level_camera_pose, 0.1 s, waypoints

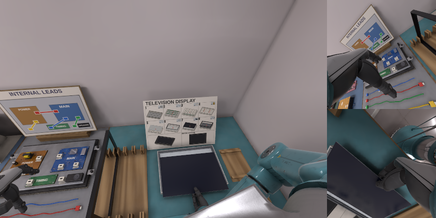R 151 708 173, -10 37 92, 2 93 -37, 5, tips 14 39 124, 21 59 127, 5 59 126. L -448 504 132, 0 100 0, 35 0 -94, 96, tips 15 12 123, 21 -106 124, 4 -106 125. Base. Head -20 45. Camera 750, 0 70 71, 100 0 0
R538677293490537592502593463005t500500500i500500500m500500500 L388626283500600500535500406096t500500500i500500500m500500500 B500500500 E500500

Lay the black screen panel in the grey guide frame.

R538677293490537592502593463016t501493500i502504499m501503499 B501501500
